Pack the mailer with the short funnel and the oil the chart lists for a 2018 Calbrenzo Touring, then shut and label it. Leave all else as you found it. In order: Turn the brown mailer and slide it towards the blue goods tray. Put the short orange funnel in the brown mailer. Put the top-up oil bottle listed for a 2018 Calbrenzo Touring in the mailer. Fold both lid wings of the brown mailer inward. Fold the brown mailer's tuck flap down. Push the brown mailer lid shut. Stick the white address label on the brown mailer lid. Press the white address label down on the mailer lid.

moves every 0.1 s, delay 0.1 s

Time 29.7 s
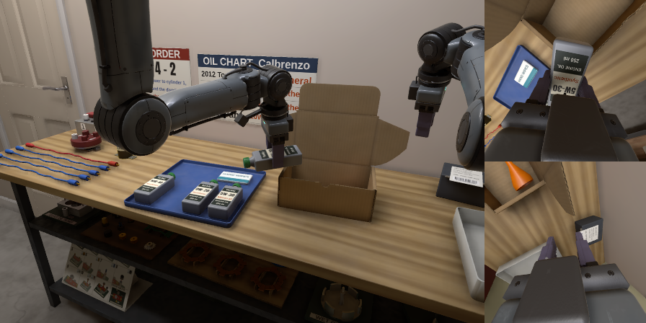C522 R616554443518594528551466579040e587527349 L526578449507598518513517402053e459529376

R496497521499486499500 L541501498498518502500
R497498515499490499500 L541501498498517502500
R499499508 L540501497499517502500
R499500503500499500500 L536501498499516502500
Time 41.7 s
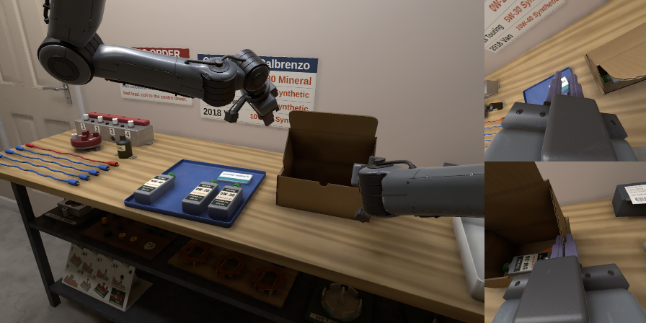C522 R585582436532534588594501465007e588527311 L519553463524568569555549432017e419505412

L508480515504513513540
L516479509502513512540
L524480501499513513540
L533481493497512513540
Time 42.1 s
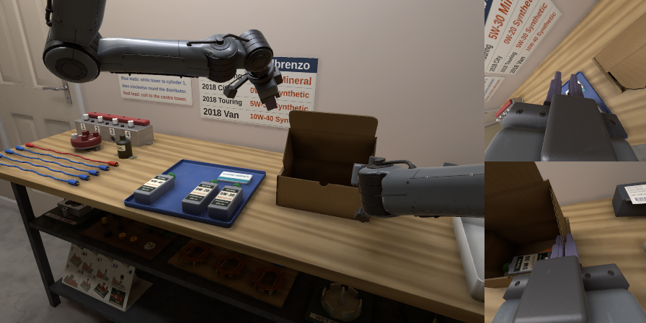C522 R585582436532534588594501465007e588527311 L521544471524569568530562427017e421506412

L539481488496512513540
L543481485496512513540
L543483483495512513540
L539492481495511511537
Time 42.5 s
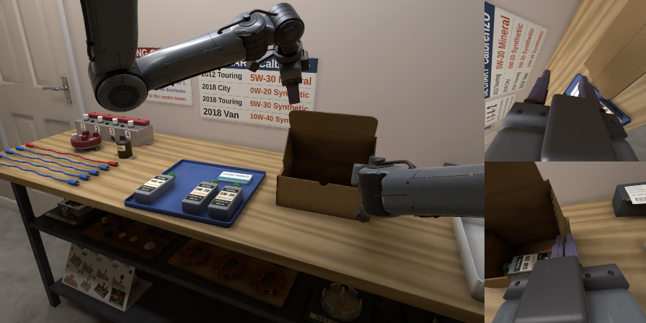C522 R585582436532534588594501465007e588527311 L536535467522576561503562421057e445519407

L533504479495510510500
L525514479496509509500
L519521479495508507500
L508526478493506505500
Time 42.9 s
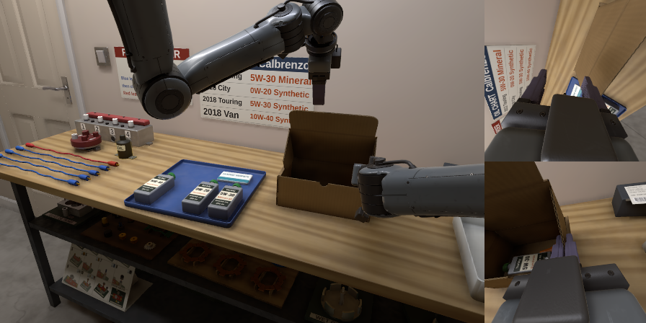C522 R585582436532534588594501465007e588527311 L554535457517584551477554419077e463522406

L501528478491503504500
L497532482489501504500
L497536488489500504500
L498538495490500503500
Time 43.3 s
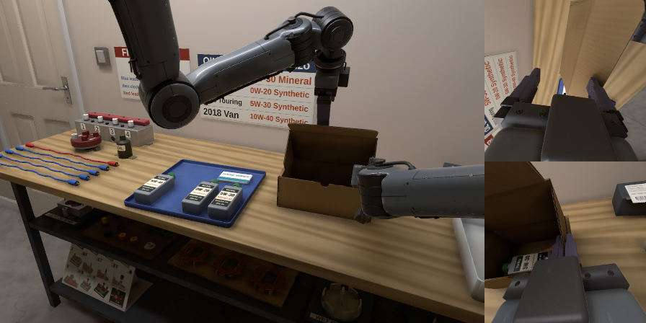C522 R585583436532534588594501465007e588527311 L555546448513591538469540414094e468525397

L500537501491500503500
L501533505493499502500
L502529507494499502467
L502527508495500502500
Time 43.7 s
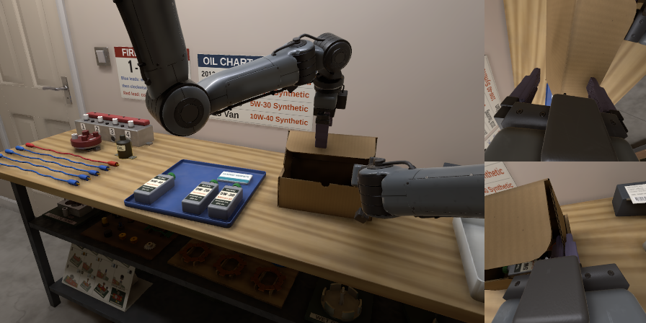C522 R585582436532534588594501465007e588527311 L555561448508596525467527409094e473526392

L502523508496500501500
L501514506498499500500
R500500500 L499506503
hold
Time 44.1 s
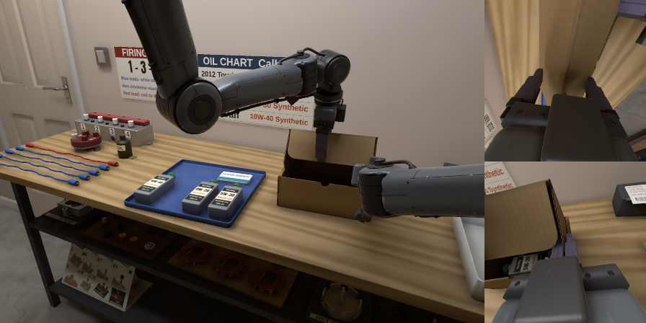C522 R585582436532534588594501465007e588527312 L556570450506598518466519408077e478525392

hold
hold
hold
R500500499500500500513
hold
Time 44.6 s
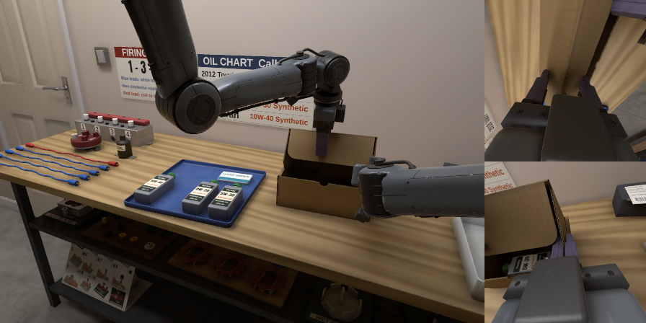C522 R585582436532534588594501465007e588527312 L556570451506598519467520408061e477525392

hold
hold
hold
hold
R498498493 L499503499502500499500
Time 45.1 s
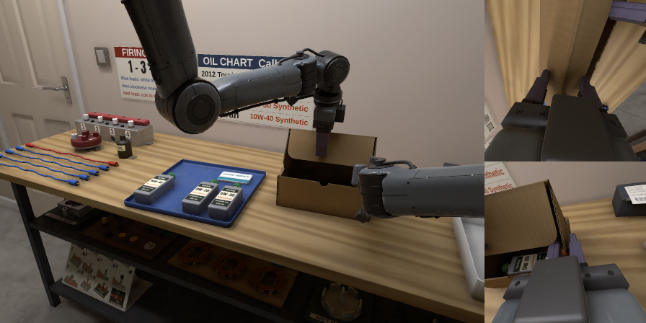C522 R585582436532534588594501465020e588527311 L556570451506598519467520408061e477525392

R493493481 L499507497506500498500
R495491471498499497508 L498511495511500497500
R504489469496498492500 L497514494514499495500
R514490474495497488500 L496516493513499495500
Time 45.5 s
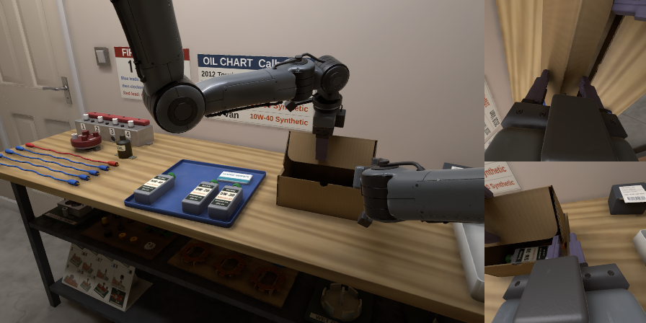C522 R584579427533535588594497466020e589525305 L556572449510595530467532411061e470525395

R520496480493496486500 L496514495511500496500
R525498486492496485500 L498513496511500496500
R526499489492496484500 L498514496513500495500
R526501491493496484500e521493498 L498514495512500495500
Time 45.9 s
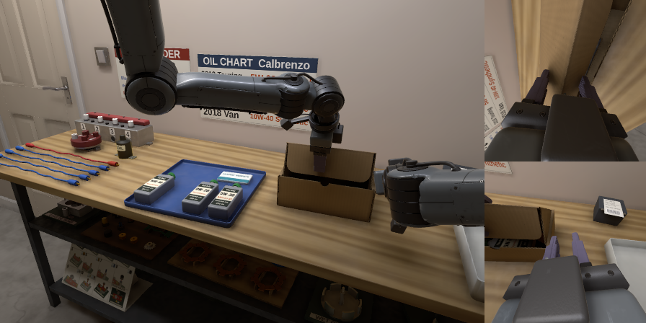C522 R592577419535537586593476472028e597521298 L555577447516588545470548418061e457520409

R527502495493496484500e520494502 L497512497510500496500
R528504501492496484500e517497506 L498509497504500499500
R528505507492497485500 L498505497494500502500
R528506509492497485500 L498503495486500505500
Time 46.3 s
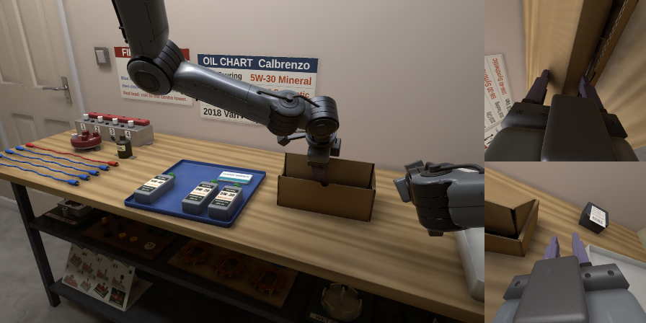C522 R605578418539538584584449484028e605519298 L554582445520580556472560425061e457513421

R528507510492496484500 L498502495483500506500
R528507510492496484500 L498502496482500506500
R528506510492496485500 L497503497482500506500
R527506510492496485500 L496504497482499507500
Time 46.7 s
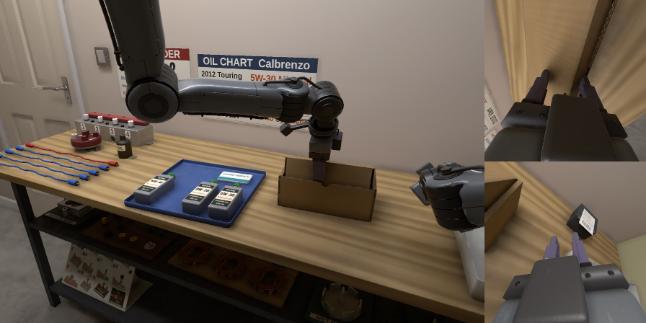C522 R618581422544539581570429496028e611519304 L554582444513593535468537413061e459523404

R527506510492496485500 L496504497482499507500
R527506511493496485500 L497505497483500506500
R527506511493496484500 L497507497485500505500
R527507510492496484500 L497508498487500505500
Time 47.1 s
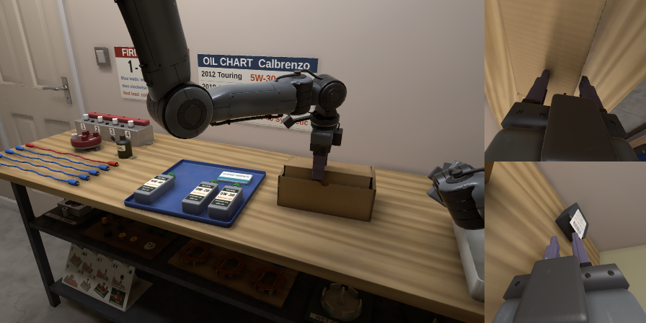C522 R629584426547538580554416508028e615518310 L553583443504599514466514407061e474526389

R528507510492496485500 L498509499489500504500
R527506510492496485500 L499509499492500503500
R525505510493497486500 L499509499496500502500
R520504508494497489500 L499507499498500501500
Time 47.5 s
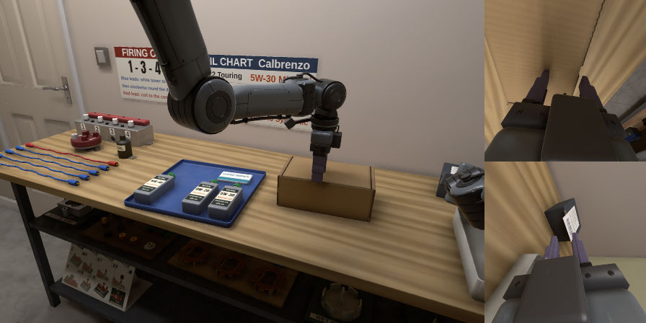C522 R642587431551535578529407523028e619518316 L553587442498600497466496406061e484525388

R513503505496498493500 L499504499
R508502502498499496500
hold
hold
